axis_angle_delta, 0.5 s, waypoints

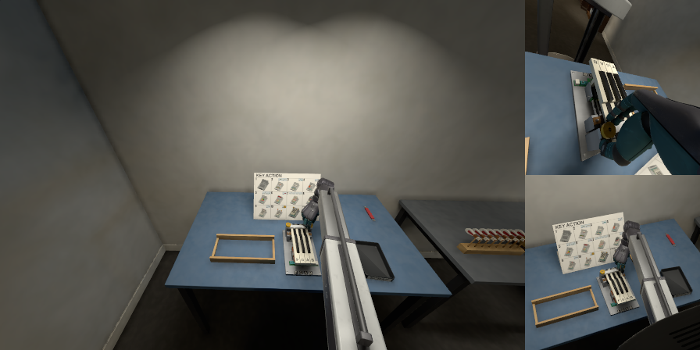R 699 -73 114, 5 -5 -100, -69 72 -8, 34, tips 14 23 122, 24 72 123, 6 72 122, -8 30 73, -18 31 65. Base. Camera 43 173 872, 83 2 -56, 3 -100 0

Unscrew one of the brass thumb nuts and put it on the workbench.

position: 0.1 0.0 0.2; rotation: -0.01 -0.01 -1.00 50.6; gripper: 3.4; thumb: 0.0 0.0 0.0; index: 0.0 0.1 0.0; middle: 0.0 0.0 0.0; ring: 0.0 0.2 0.5; little: 0.0 0.1 0.6
base: 0.0 0.0 0.0
